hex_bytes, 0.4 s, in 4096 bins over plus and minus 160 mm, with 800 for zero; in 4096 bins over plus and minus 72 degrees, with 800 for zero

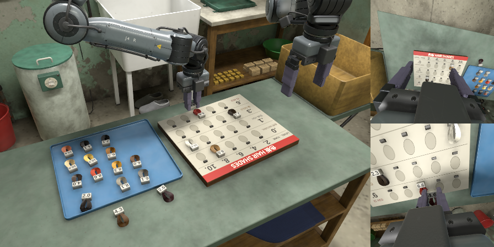R 28 580 829, 0 100 0, -88 0 -47, 23. L 293 379 629, 0 100 0, -90 0 -45, 94. Base. Camera 1461, 1 62 78, 100 -1 0

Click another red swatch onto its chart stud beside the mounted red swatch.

8664688A37FD7FD7CEFFC800800800800800800000800800800
